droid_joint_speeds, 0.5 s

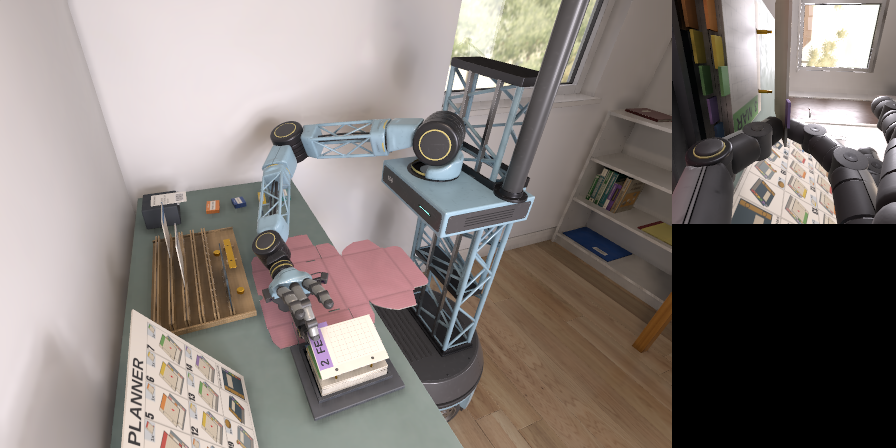R joints 45 99 69 115 2 23 -111, 572 367 93, -9 99 -11, 3 11 99, 0, tips 0 -11 175, 30 95 176, 0 8 178, -30 95 176. Torso joints 506. Base. Camera 728 865 717, -31 -78 -55, -94 35 3

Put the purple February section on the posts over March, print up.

[-0.01, 0.00, -0.02, -0.01, -0.01, -0.01, 0.00, 1.00, 0.000, 0.000, 0.000, 0.000, 0.000, 0.000, 0.000, 0.000, 0.000, 0.000, 0.000, 0.000, 0.001, 0.000, 0.000, 0.000]
